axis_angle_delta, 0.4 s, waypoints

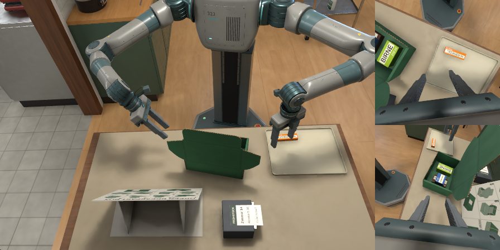R 635 -146 174, -2 58 -82, 96 23 14, 51. L 548 327 131, 0 0 -100, -71 71 0, 75. Base. Camera 1316 251 1138, -58 -25 -77, -28 96 -10

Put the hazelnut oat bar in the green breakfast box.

right position: 0.0 -0.1 0.0
left position: -4.7 1.1 -0.2; rotation: 0.00 0.00 1.00 31.3
base: 0.0 0.1 0.0
